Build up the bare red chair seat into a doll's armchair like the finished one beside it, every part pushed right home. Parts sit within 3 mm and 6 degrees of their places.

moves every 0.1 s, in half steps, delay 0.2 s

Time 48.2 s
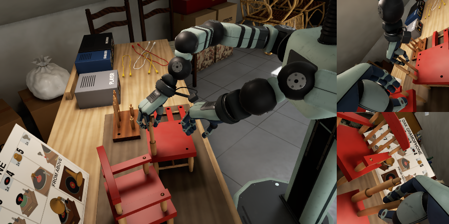C537 R477629406486599504416490446016t513522604i519547607m505553605r492534551e533583478 L512608374482598511582521447020t513477605i518444606m504444605r490444602e602569325

Rt500502500i501504500
Rt500503500r500500501
Rt500502500
hold
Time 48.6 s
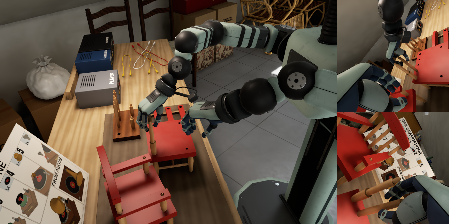C537 R477629406486599504416490446020t513522604i520554606m505555605r492534555e533583478 L512608374482598511582521447020t513477605i518444606m504444605r490444602e602569325

hold
R490486525498504501500t500498500i500503500m500502500
R475476551499508503500t500494500i500506500m500506500
R462472575496512505500t500491500i500509500m500509500
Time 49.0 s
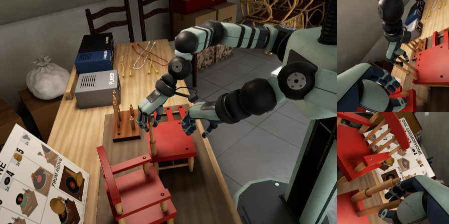C537 R477629406486599504416490446018t513524604i520554606m505555605r492534555e533583478 L512608374482598511582521447020t513477605i518444606m504444605r490444602e602569325

R454478589494514506500t500493500m500507500e491506562
R450482594493516507500
R449486597494516506500
R450488594494516506500
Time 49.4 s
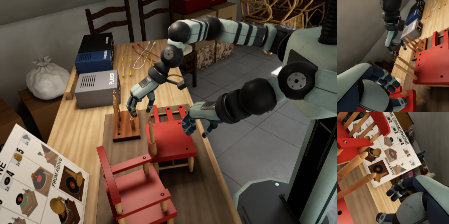C537 R467624422483598502412485454035t513516604i520563606m505563605r492534555e531581488 L512608374482598511582521447020t513477605i518444606m504444605r490444602e602569325

R452488593494518509500
R451492596494518509500
R449496597494518509500e503516547
R449502597493518507500e503522543
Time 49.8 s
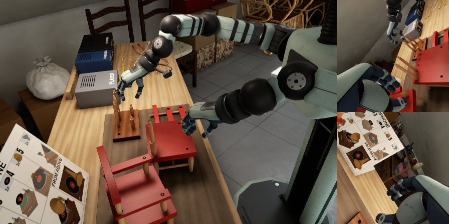C537 R456621441478597500408479466036t512515604i520564606m505564606r492534555e531582502 L512608374482598511582521447020t513477605i518444606m504444605r490444602e602569325

R450508594493518507500
R451516592494516506500
R452526593494516506500
R455538587495516508500
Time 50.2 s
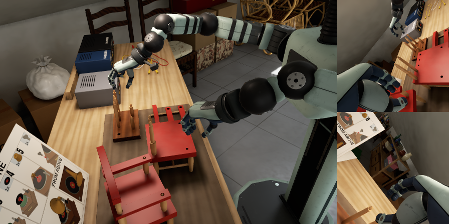C537 R445622461473596498406473479036t512515604i520564606m505564606r492534555e532585512 L512608374482598511582521447020t513477605i518444606m504444605r490444602e602569325

R459548579495516508500
R470550558496512505500
R483542537
R493526516499502503500
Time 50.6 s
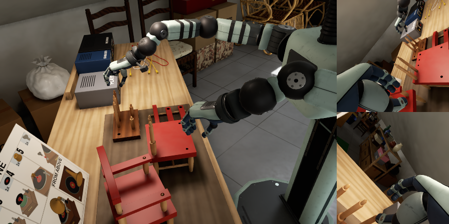C537 R435631479469595498405469491036t512515604i520564606m505564606r492534555e534590518 L512608374482598511582521447020t513477605i518444606m504444605r490444602e602569325

hold
R504498500
hold
hold
